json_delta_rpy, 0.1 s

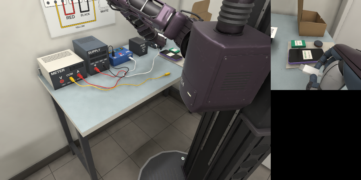R 83 -552 881, 2 -47 -88, -100 -3 0, 5, tips 15 26 90, 15 50 91, 5 38 54, -9 36 48, -18 35 43. Base. Camera 329 397 1322, -10 -78 -62, -99 11 2

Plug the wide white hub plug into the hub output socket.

{"arm": {"position": {"x": 4.1, "y": -9.0, "z": -14.8}, "rotation": {"roll": 0.2, "pitch": 0.0, "yaw": 6.5}, "grip": 0.00, "thumb": {"thumb_x": 0.2, "thumb_y": 1.1, "thumb_z": 0.0}}}
